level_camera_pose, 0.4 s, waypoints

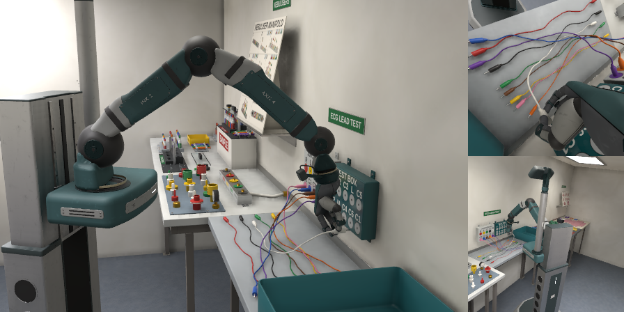R 266 451 1122, 42 71 -56, -16 67 72, 1, tips 18 35 106, 20 56 108, 7 45 63. Base. Camera 575, 0 22 98, 100 0 0
R566613531542571444484567572001t500500500i500500500m500500500 B500500500

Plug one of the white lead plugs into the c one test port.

R570612532542571444484567573000t501508496i501492495
